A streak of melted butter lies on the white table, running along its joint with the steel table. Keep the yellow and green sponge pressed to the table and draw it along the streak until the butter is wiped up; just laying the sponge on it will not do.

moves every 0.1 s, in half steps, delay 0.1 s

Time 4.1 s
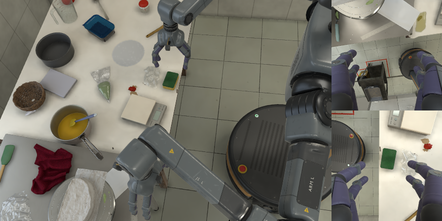C561 R476792471494597476402498517108t522436676i522564676m478564676r478437676e571711543 L460753321500600500535500594151t522588676i522412676m478412676r478588676e553718276

R499524492496524498500
R500514496498514500500
R500508500498506500500
hold
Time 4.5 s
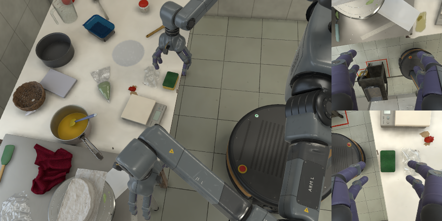C561 R475797469491596474405500533108t522436676i522564676m478564676r478437676e572714543 L460753321500600500535500594151t522588676i522412676m478412676r478588676e553718276

R500500500500502500500
hold
hold
R500502498t500503500
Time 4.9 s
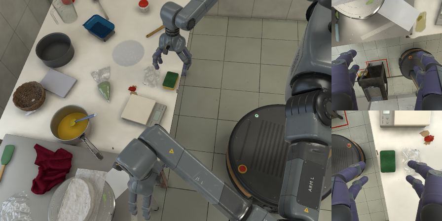C561 R475797469491596474406500534108t522436676i522564676m478564676r478437676e572714543 L460753321500600500535500594151t522588676i522412676m478412676r478588676e553718276

R495516490496500502500t500511500i500492500m500492500r500508500e496502496
R488532483494500503500t500513500i500489500m500489500r500511500
R486540479494500503500i500489500m500489500r500511500
R488542479i500489500m500489500r500511500
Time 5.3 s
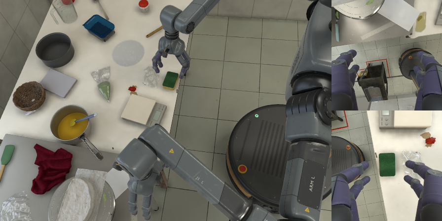C561 R474802467490595471406500533089t522447676i522556676m478556676r478445676e571715542 L460753321500600500535500594151t522588676i522412676m478412676r478588676e554717276

R490532485496500502500t500502500i500488500m500488500r500512500
R497524488t500503500i500488500m500488500r500512500
R500514496t500509500i500488500m500488500r500512500
R500506500t500511500i500488500m500488500r500512500
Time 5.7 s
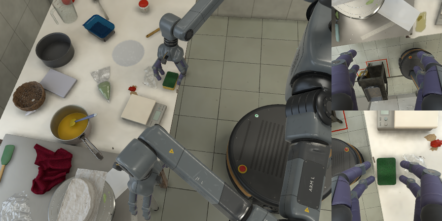C561 R472809463489595469406500533072t522451676i522542676m478542676r478458676e568719540 L460753321500600500535500594151t522588676i522412676m478412676r478588676e554717276

R500502500t500512500i500488500m500488500r500511500
R500502500t500513500i500494500m500494500r500506500
Rt500502499i500498499m500498499r500502499
Rt500505499i500492498m500491498r500509498
